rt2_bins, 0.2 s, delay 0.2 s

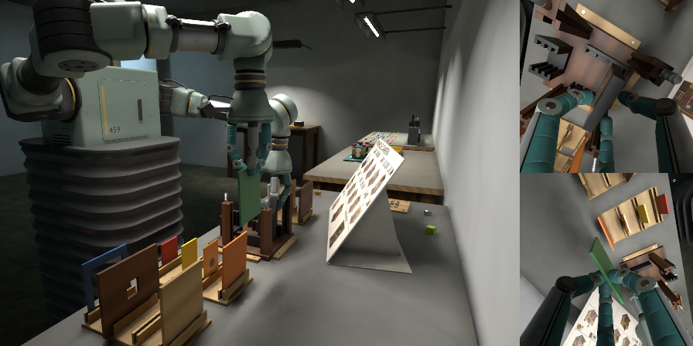R 560 -113 255, 1 0 -100, -57 82 0, 0, tips 0 -7 146, 9 5 147, -6 1 145. L 516 83 118, -7 -1 -100, 52 85 -4, 38, tips 0 27 147, 24 -14 146, -23 -13 146. Base. Camera 855 -673 387, -43 88 -22, 90 44 1

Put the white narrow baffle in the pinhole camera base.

0 126 137 133 128 128 126 220 128 128 128 128 128 128 128 128 128 121 144 146 128 127 129 203 128 126 128 126 129 128 130 129 128 128 128 128
